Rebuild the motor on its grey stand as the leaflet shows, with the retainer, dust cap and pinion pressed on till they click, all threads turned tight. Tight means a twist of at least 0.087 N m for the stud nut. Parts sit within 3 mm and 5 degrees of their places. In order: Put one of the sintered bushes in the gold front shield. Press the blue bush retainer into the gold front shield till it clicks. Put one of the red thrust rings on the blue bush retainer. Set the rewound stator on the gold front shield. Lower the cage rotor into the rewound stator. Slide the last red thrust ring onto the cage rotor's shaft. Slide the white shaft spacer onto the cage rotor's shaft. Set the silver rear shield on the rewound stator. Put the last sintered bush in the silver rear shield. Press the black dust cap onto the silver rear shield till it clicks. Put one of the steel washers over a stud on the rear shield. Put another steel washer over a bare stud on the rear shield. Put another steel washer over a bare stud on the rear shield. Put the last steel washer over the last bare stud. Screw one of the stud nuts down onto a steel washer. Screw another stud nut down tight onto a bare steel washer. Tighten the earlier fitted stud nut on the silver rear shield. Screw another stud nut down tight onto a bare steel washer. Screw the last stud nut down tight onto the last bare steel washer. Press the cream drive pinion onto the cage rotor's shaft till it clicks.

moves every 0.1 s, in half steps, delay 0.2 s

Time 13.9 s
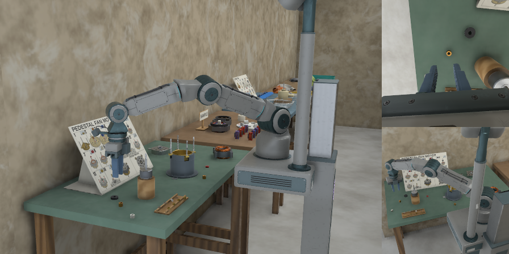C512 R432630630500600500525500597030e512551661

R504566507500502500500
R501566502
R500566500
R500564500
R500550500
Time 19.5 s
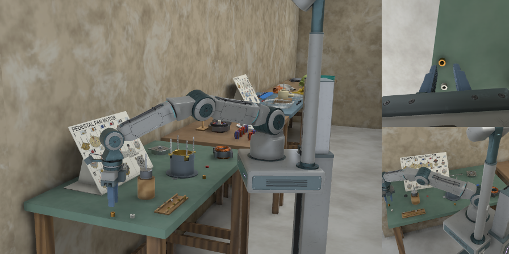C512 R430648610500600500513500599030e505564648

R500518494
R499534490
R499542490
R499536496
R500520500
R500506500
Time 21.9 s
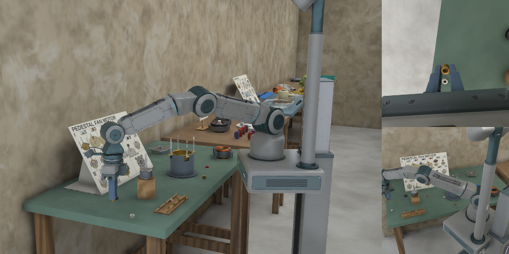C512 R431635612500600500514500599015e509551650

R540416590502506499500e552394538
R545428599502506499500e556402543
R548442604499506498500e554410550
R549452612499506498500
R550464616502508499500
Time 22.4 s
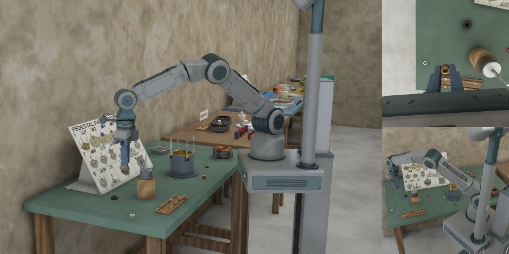C512 R442612633499600500518500598015e523523662

R552472616502508499500
R553478617502508499500
R553482619502506499500
R553488619501506497500
R553494619499508498500
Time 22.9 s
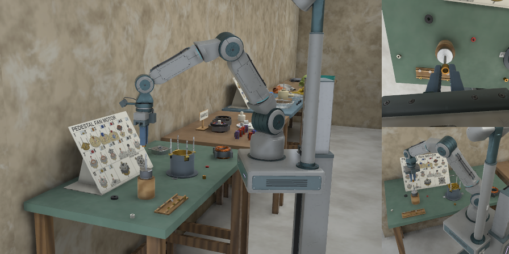C512 R456604664499600500524500597015e536507677

R553498619500508500500
R553502619502508499500
R553506617502506499500
R553510617502506499500
R555512619502508499500
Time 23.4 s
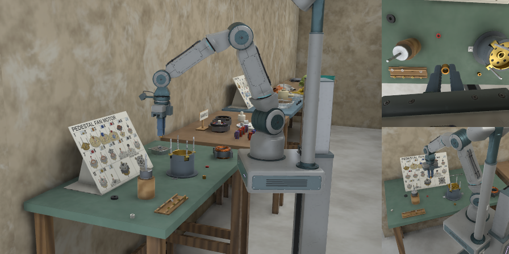C512 R471603695499600500531500595015e547499691

R555516617500508500500
R552524616499506498500
R548536609501506497500
R530566568502504499500
R512594523e432526492
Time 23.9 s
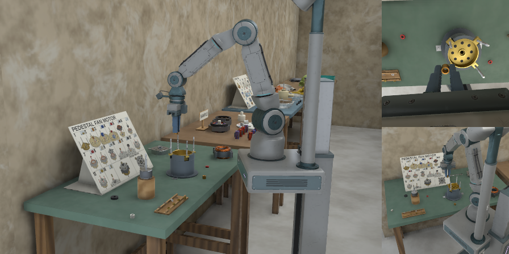C512 R485608725500600499536501593015e550497701

R498592501
R497570499
R503536501
hold
hold
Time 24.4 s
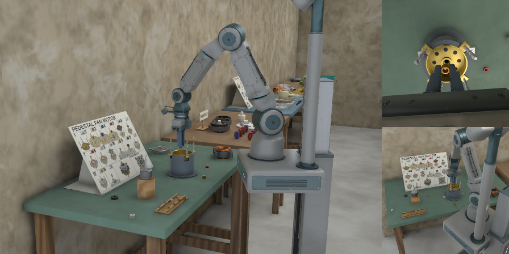C512 R488628731500600500538500593015e536503700

hold
R502506499
R504514499
R506518500
R506516500
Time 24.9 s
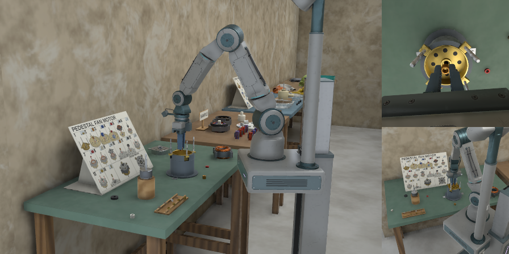C512 R488629731500600500538500593015e536503700

R506516498
R502516499
R500516500
R500516500
R500514500
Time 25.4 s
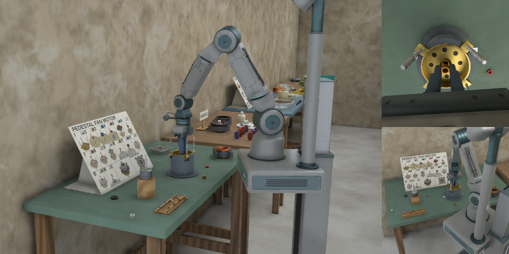C512 R489634730500600500538500593015e533505701

R500510500
hold
hold
R500500500
hold
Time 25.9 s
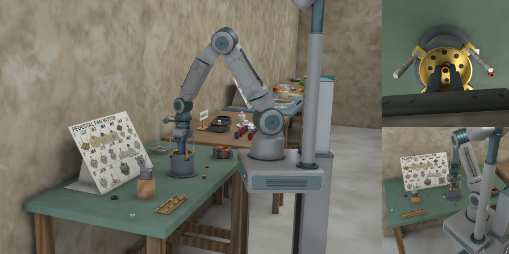C512 R489636730500600500538500593015e531506701

R500500500500500500530
hold
hold
hold
R500496500
R500482500
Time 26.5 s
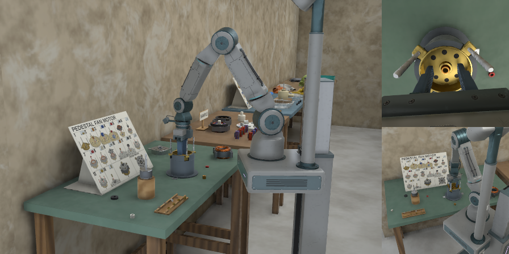C512 R489636730500600500538500593045e531506701

R500462500
R500440500
R500424500
R500410500
R502404508
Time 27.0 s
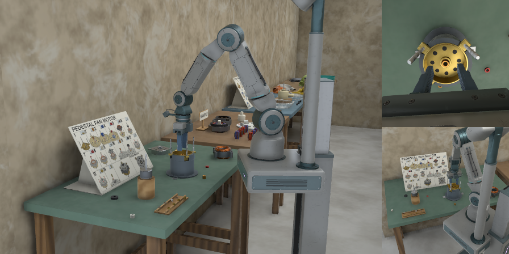C512 R489625730499600500537500593045e541501700

R509422548
R514452590499502498500
R517488618
R520514626
R519532624
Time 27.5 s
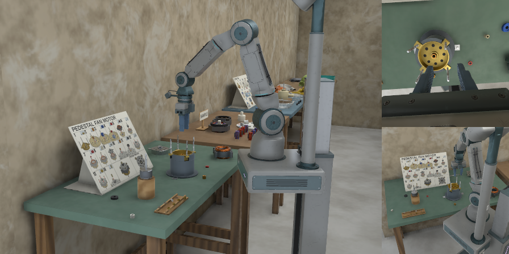C512 R492608746500600500538500592045e549497705

R519542622
R518554620
R519562616e432546564
R517572606
R514582596
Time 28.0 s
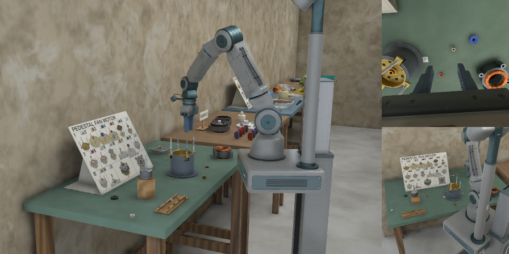C512 R497620778500600499538501592045e533506720

R513592580
R510596562
R505586536
R501566515
R499536504
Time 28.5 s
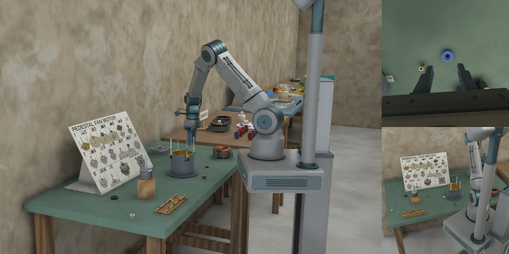C512 R501644797500600499538501592045e521522739

hold
hold
R499498498
hold
hold
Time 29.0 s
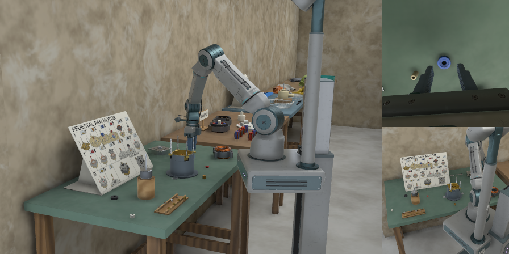C512 R501648797500600500538501592045e520524741

R499520498
R499538496502502499500
R499546496
R499538498500500500500
R500520500
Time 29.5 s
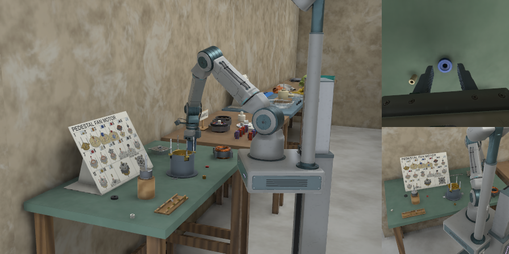C512 R500655797500600500539500592045e518528743

hold
hold
R500500500
R500500500500500500460
R500500500500500500460
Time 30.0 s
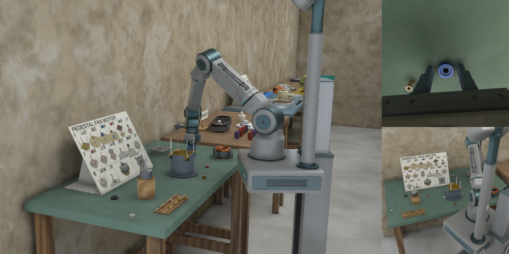C512 R500657797500600500539500592045e517529745

R500500500500500500470
R500500500
hold
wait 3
R500486500
R500470500
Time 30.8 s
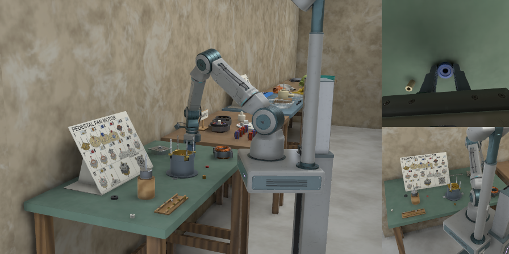C512 R500657797500600500539500592029e517529745

R500440494
R499416485
R496398470e530440436
R492394450
R488398430
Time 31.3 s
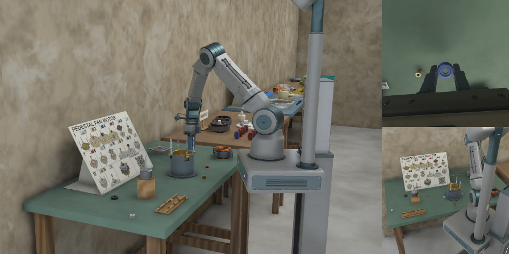C512 R500640794499600500539500592029e522519735

R487408416
R485422402
R484434394
R482444386
R481454382
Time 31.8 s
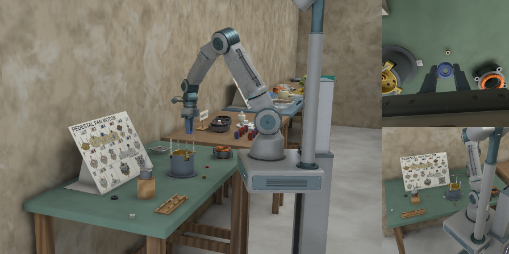C512 R496617771500600501539500592029e536504715

R479466378
R481478378
R482496380498500501500
R483518390
R488558430
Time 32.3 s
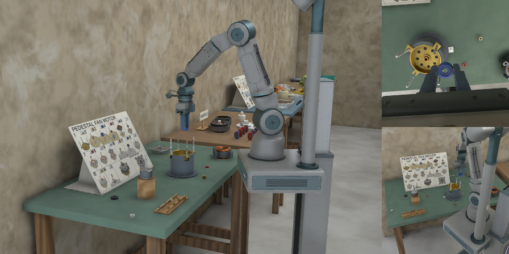C512 R491610739500600501539499592029e550497703

R494590475
R497590499e429530489
R501566502
R502534499
hold
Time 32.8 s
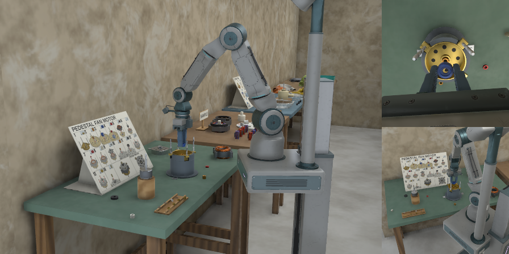C512 R489628730500600500539500592029e538502699

hold
hold
R500510500
R501520502
R500522500
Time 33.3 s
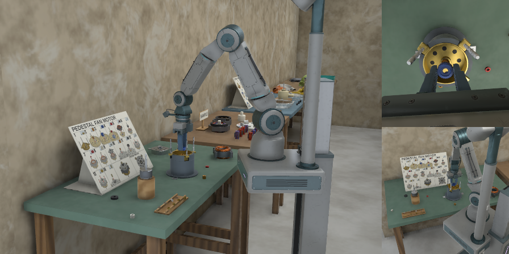C512 R489630730500600500539500592029e536503699

R500518500
R500514500
R500514500
R500512500
R500512500
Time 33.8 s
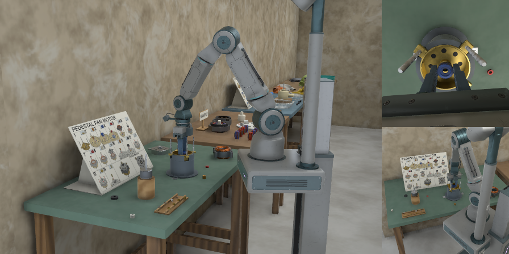C512 R489635731500600500539500592029e532505700

R500510500
R500514500
R500518500
R500522500
hold
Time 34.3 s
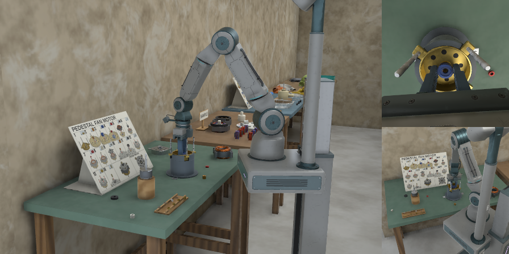C512 R489636731500600500539500592029e531506700

hold
R500512500
R500504500
R500500500
R500498500
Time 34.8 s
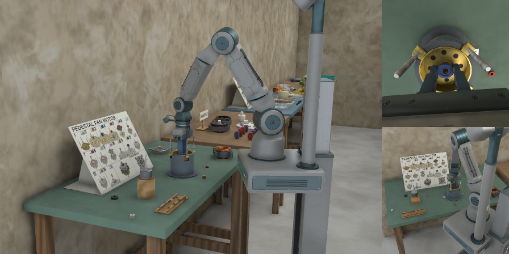C512 R489636731500600500539500592029e531506700

hold
hold
R500498500500500500510
R500498500500500500509
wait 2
R500490500
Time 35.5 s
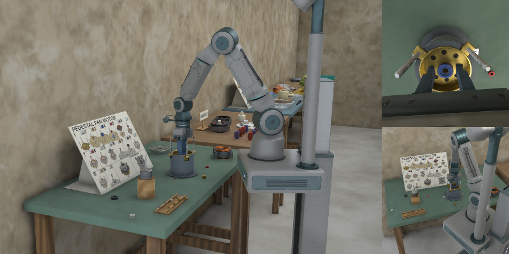C512 R489636731500600500539500592038e531506700

R502474499
R502452499
R500434500
R500418500
R500408500
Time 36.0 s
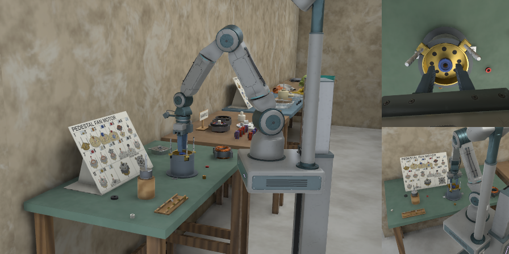C512 R489626731500600500539500592038e539502699

R517408513
R544416538
R570446561
R587492575
R587540573
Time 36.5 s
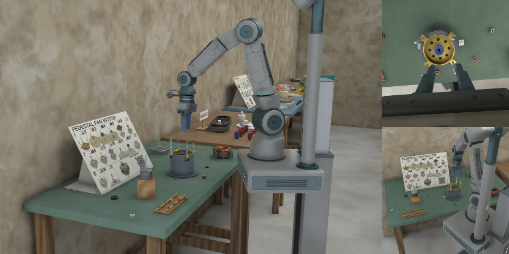C512 R497605737499600500539500592038e560494704

R576574566
R561598552
R546614540
R530620528
R521620520
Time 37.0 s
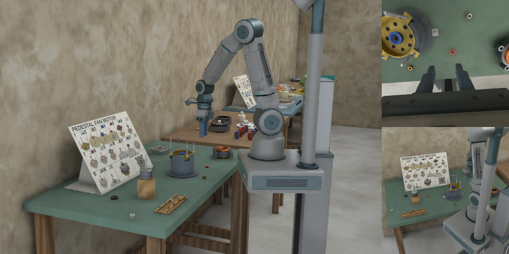C512 R516625752499600499539501592038e550497709

R512606511502500499500
R508582504
R502552499
R500522500
hold
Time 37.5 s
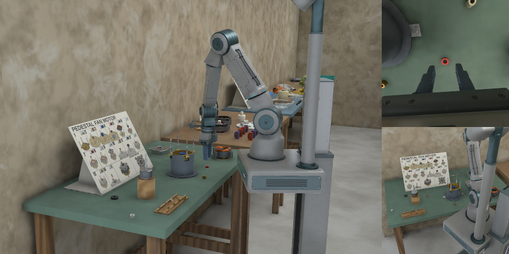C512 R519649755500600500539500592038e531508725

hold
hold
R499518498500500500494
R499534498
R498538501
